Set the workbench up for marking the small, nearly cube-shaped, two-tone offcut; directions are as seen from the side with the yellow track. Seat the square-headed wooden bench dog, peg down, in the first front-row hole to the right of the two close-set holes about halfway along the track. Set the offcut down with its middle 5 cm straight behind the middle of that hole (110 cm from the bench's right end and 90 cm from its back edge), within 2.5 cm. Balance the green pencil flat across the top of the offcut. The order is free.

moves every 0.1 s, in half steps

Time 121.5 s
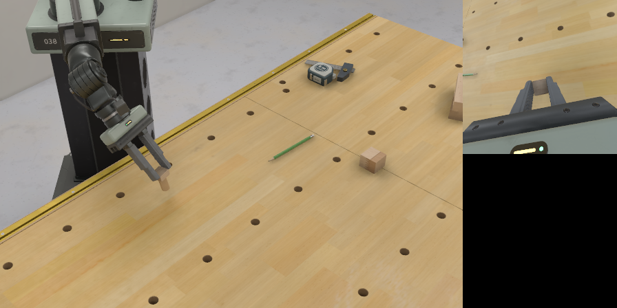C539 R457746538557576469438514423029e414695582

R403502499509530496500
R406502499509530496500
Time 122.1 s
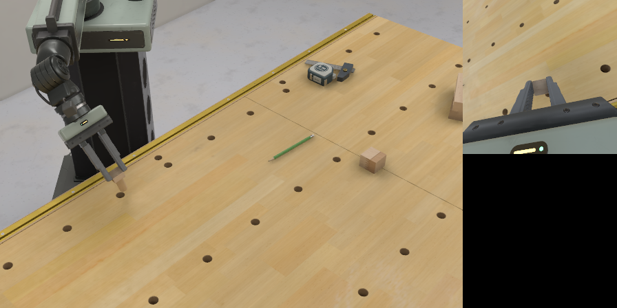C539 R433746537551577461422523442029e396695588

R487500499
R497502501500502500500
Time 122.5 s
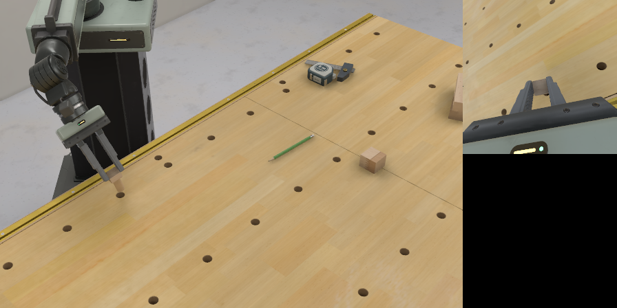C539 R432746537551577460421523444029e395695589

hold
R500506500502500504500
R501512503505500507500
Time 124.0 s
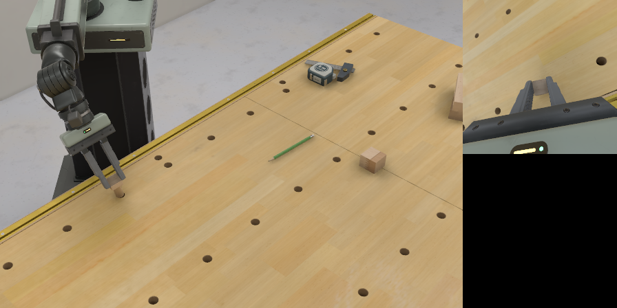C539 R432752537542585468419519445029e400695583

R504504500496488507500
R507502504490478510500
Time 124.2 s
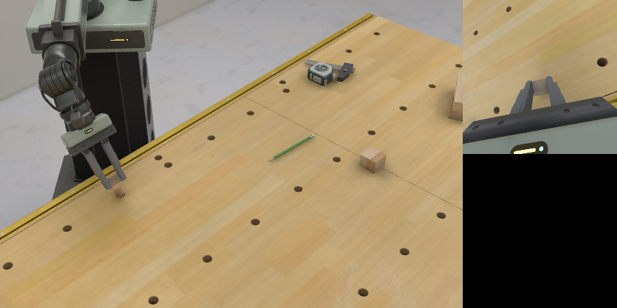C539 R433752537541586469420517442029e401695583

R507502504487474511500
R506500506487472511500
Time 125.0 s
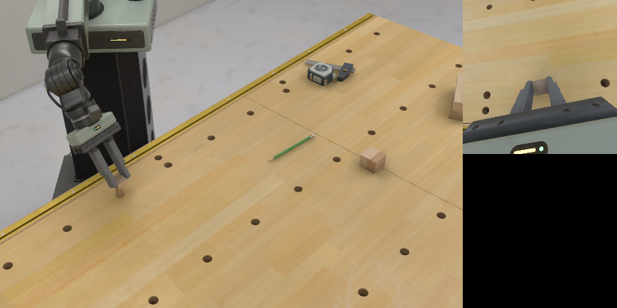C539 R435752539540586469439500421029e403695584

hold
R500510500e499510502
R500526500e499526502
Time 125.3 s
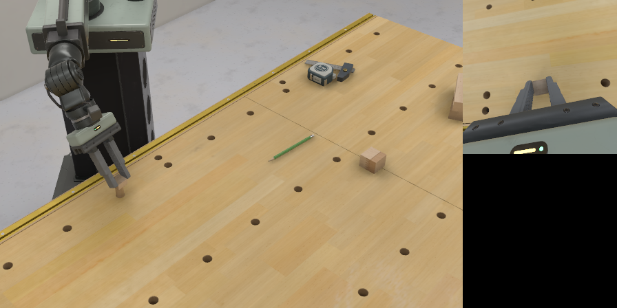C539 R435753539540586469439500421029e403695584

R500538500e502538501
R500540500e501540503
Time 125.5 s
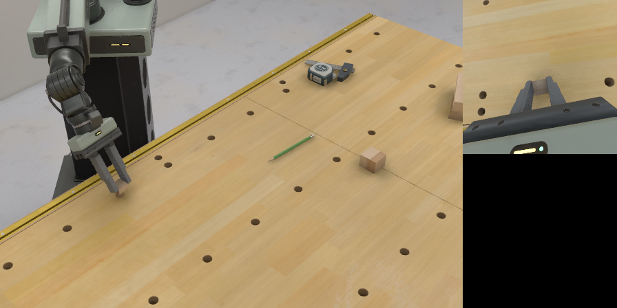C539 R435757539540586469439500421029e403700584

R500530500e501532503
R500514500e500514500
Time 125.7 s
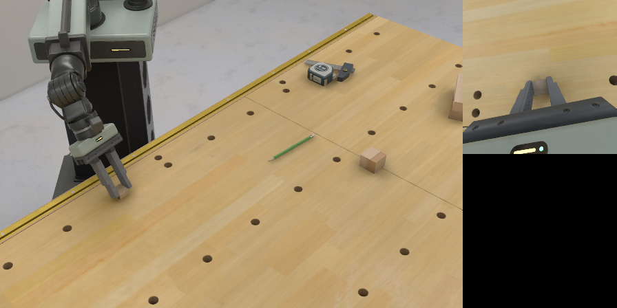C539 R435761539540586469439500421029e403703585

hold
hold
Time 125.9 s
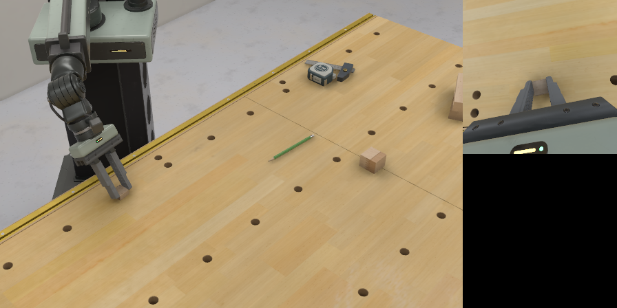C539 R435761539541586469439500421029e403704585

R500500500500500500500
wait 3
R500500500500500500533
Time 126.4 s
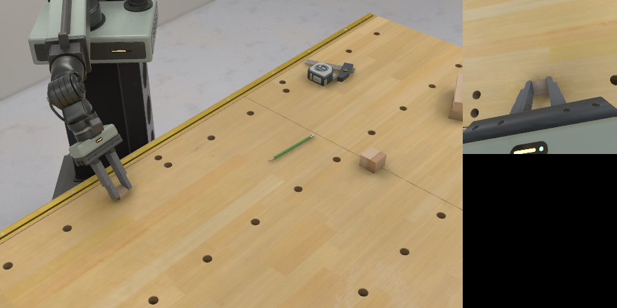C539 R435761539541586469439500421029e403704585

hold
hold
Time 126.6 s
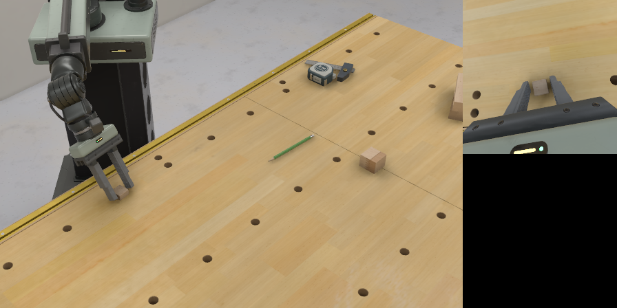C539 R435761539541586469439500421058e403704585

hold
hold
hold
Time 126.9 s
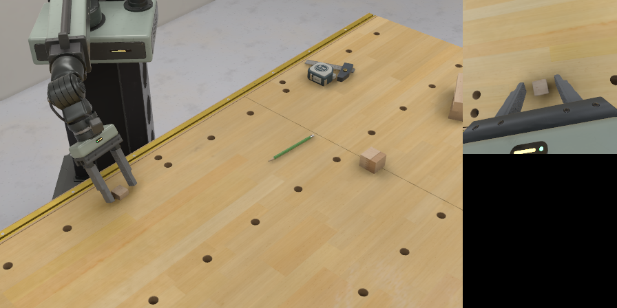C539 R435761539541586469439500421062e403704585

R501498498499500497500
R503490499495500493500
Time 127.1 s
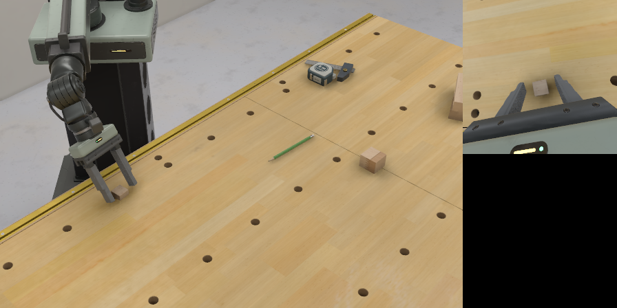C539 R435761539542585468439500421062e403704585

R512478500489500487500
R533468503485500482500
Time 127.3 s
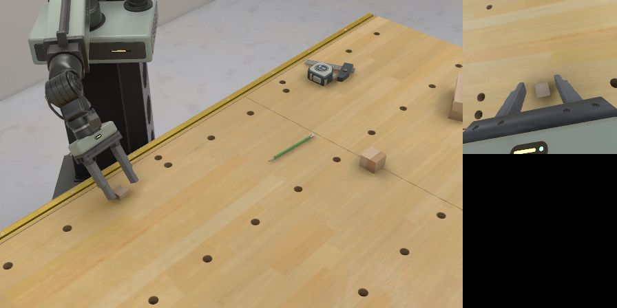C539 R437758539547581464439500421062e401704587

R559470506487500483500
R585480512492502491500
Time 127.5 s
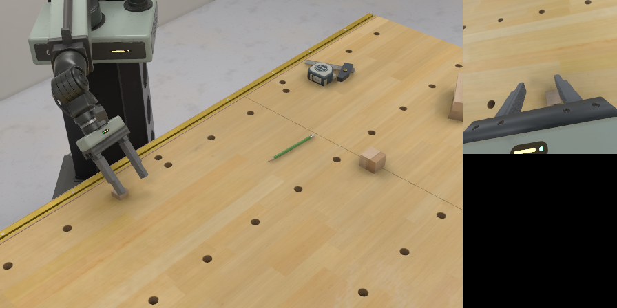C539 R444755540551577461438500421062e404704590

R601492517496502495500
R605496519
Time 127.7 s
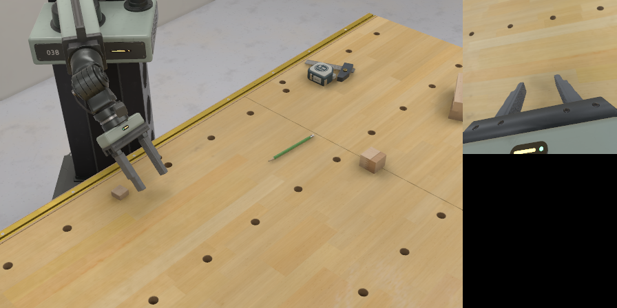C539 R456755542551576459438500422062e412704593

R604496516498500496500
R604494516
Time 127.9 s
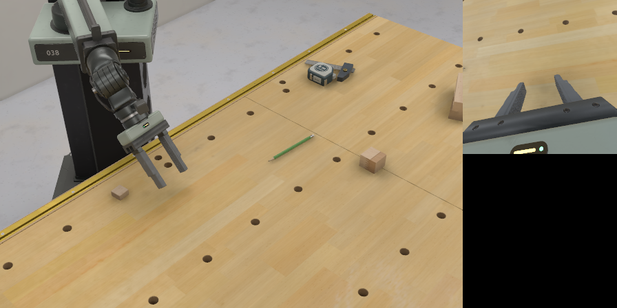C539 R468754544552575458438500422062e421704594

R603494518499500497516
R605494519499502497500
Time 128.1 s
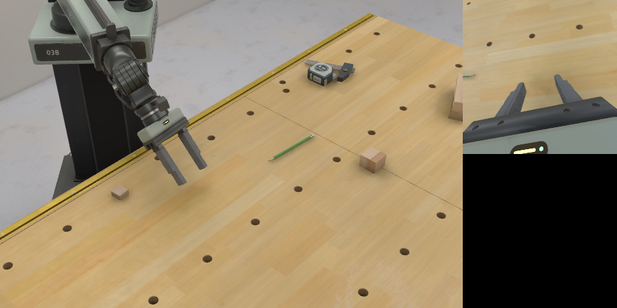C539 R479754546552575458437500422062e431704596

R604496521
R604496521498500496500
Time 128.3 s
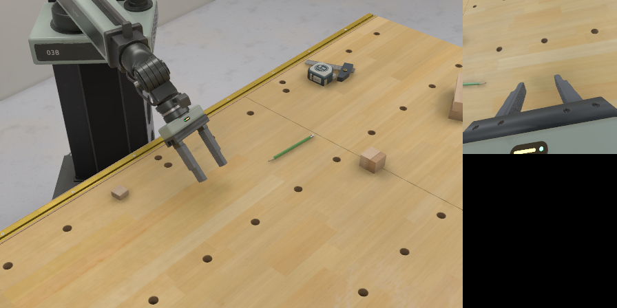C539 R491753549552574457437500423069e441704598

R604494521
R604494521
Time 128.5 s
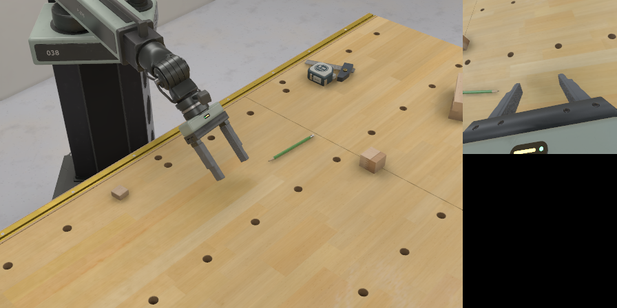C539 R503753551552573457437500423078e450704599

R602494520499500497500
R602496520
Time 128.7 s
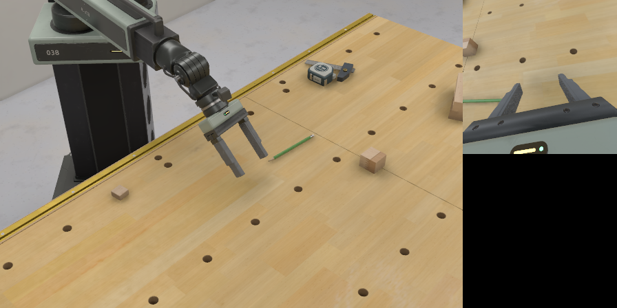C539 R514753553553573457436500423078e460704601

R603496522499502497500
R603494522
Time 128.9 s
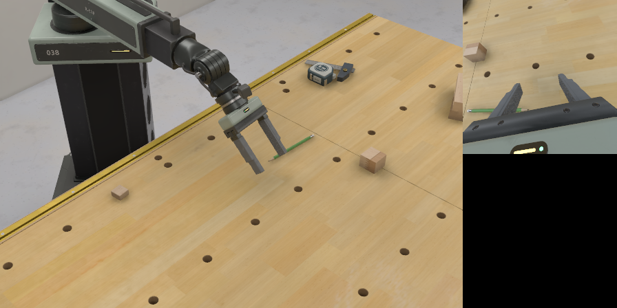C539 R526752556553573456436500423078e470704602

R603494522497500498500
R603494522
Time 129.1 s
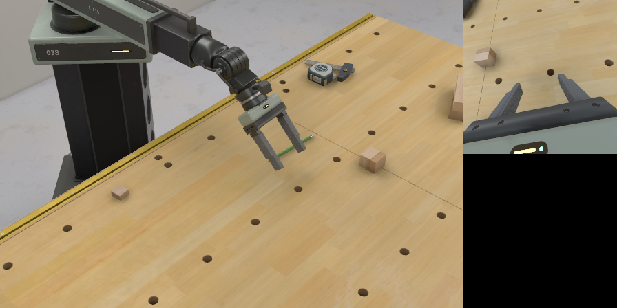C539 R537752558553572455436499424078e480704604

R603496525499500497500
R603496525499500497500
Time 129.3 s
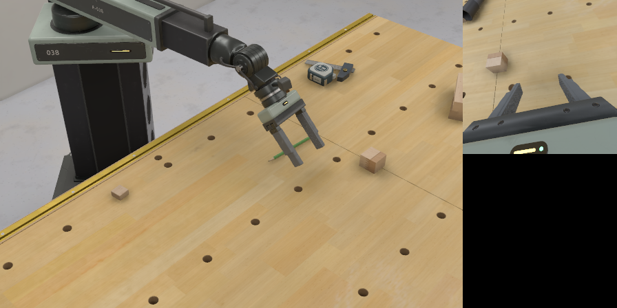C539 R549752561553572455435500424078e491704606

R602494524499500497500
R602494524499500497500
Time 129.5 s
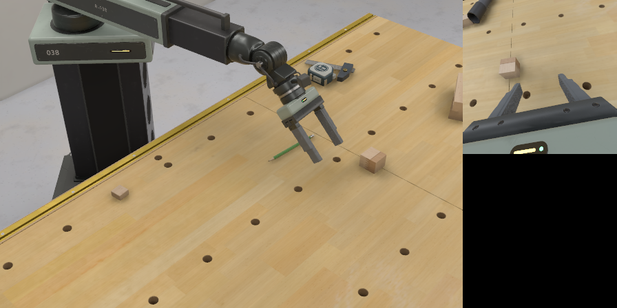C539 R560751564554571454435500424078e501704608

R597494524499500497500
R586496522
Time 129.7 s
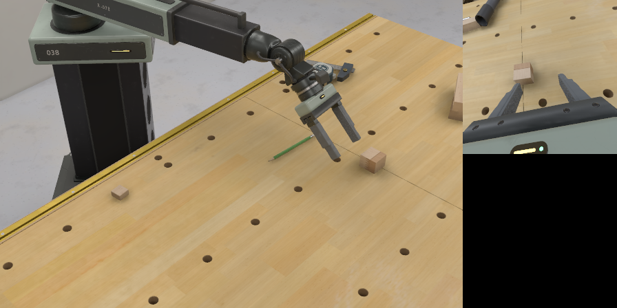C539 R571751566554570454435500424078e511704610

R569496517498500499500
R549496512
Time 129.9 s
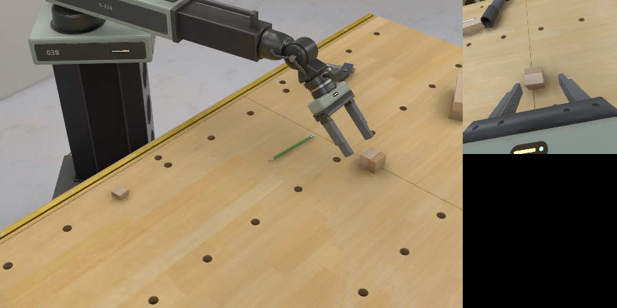C539 R578751568554570453435500424078e519704612

R530496508499500497500
hold
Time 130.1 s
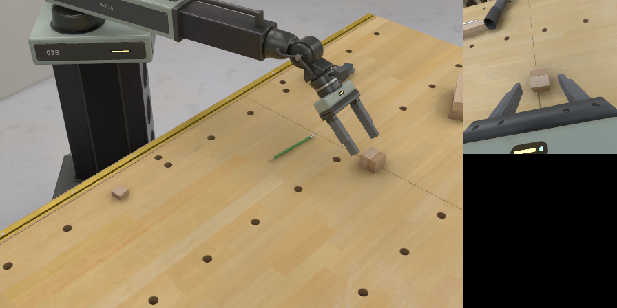C539 R581750569554570453435500424078e522704613

hold
R498500499500500500500
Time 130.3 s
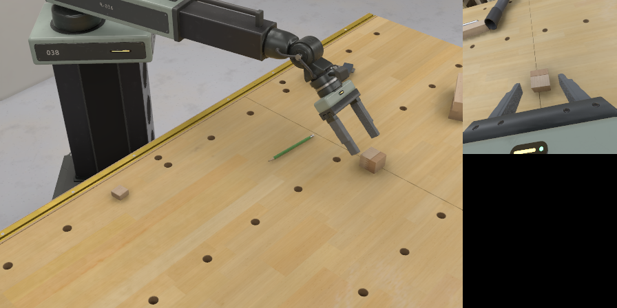C539 R580750569554570453435500424078e522704613

R500500500
R504504498502502501500
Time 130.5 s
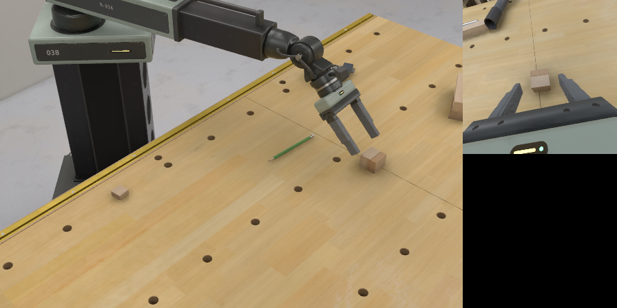C539 R581751569554570453434500425078e522704613

R510514490506504506500
R517524482509504512500
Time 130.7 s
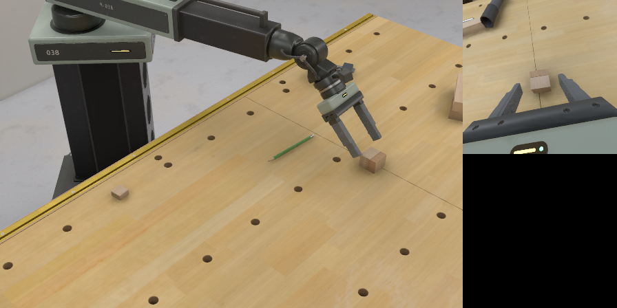C539 R582753567551573454433500426078e525704611

R520526482511504513500
R518522485510504510500
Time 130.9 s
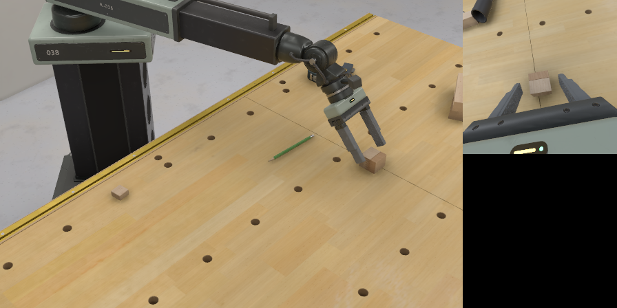C539 R584755565547577457432500427078e530704608

R513516489508504507500
R507510492504504505500
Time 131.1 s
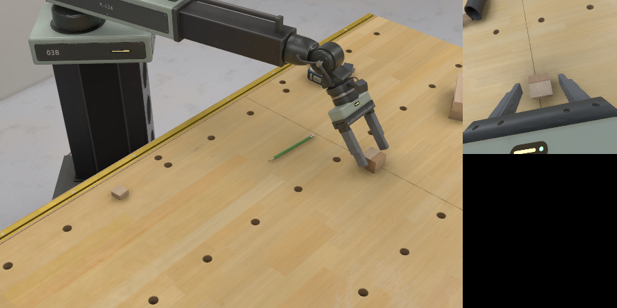C539 R586757564544579458431500428078e534704605

R502504497
hold
